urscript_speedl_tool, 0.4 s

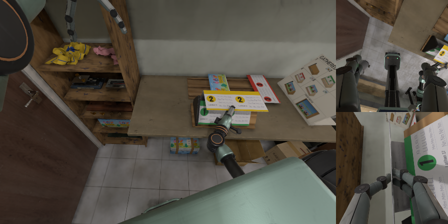R 339 562 457, 55 0 83, 0 100 0, 0, tips 0 -7 143, 12 6 144, -12 6 145. L -213 183 452, 0 100 0, 95 0 31, 126, tips 0 75 145, 12 -74 147, -12 -74 147. Base. Camera 771, 0 79 61, 100 0 0

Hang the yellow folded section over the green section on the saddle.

speedl(in_tool([0.014, 0.104, -0.066, 0.00, 0.00, 0.00]), a=5) # right
rq_move(255) # right
set_thumb([0.000, 0.000, 0.000]) # right
set_index([0.000, 0.000, 0.000]) # right
set_middle([0.000, 0.000, 0.000]) # right
speedl(in_tool([-0.001, 0.000, 0.000, 0.00, 0.00, 0.00]), a=5) # left
rq_move(0) # left
set_thumb([0.000, 0.000, 0.000]) # left
set_index([0.000, 0.000, 0.000]) # left
set_middle([0.000, 0.000, 0.000]) # left
set_base([0.000, 0.000, 0.000])
